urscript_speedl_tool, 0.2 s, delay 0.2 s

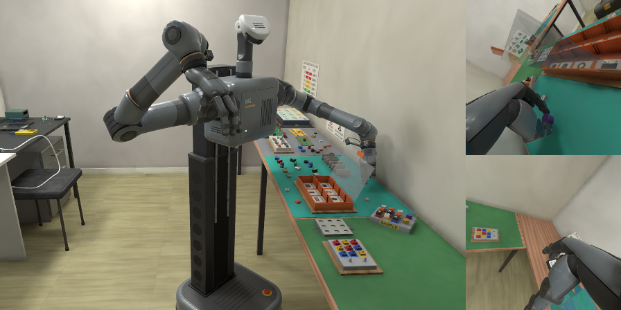R -34 210 807, 0 100 0, 74 0 -67, 96, tips 17 -13 122, 29 106 123, 6 107 125, -18 107 121. L 592 591 1368, 16 98 -12, 33 6 94, 6, tips 16 -30 124, 25 -61 125, 6 -44 68, -13 -41 60. Base. Camera 644, 1 34 94, 100 -2 0

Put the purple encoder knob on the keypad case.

speedl(in_tool([0.000, 0.000, 0.000, 0.00, 0.00, 0.00]), a=5) # right
rq_move(0) # right
set_thumb([0.000, 0.000, 0.000]) # right
set_index([0.000, 0.000, 0.000]) # right
set_middle([0.000, 0.000, 0.000]) # right
set_ring([0.000, 0.000, 0.000]) # right
speedl(in_tool([-0.088, -0.087, -0.170, 0.00, 0.00, 0.00]), a=5) # left
rq_move(255) # left
set_thumb([0.000, 0.000, 0.000]) # left
set_index([0.000, 0.000, 0.000]) # left
set_middle([0.000, 0.000, 0.000]) # left
set_ring([0.000, 0.000, 0.000]) # left
set_base([0.000, 0.000, 0.00])
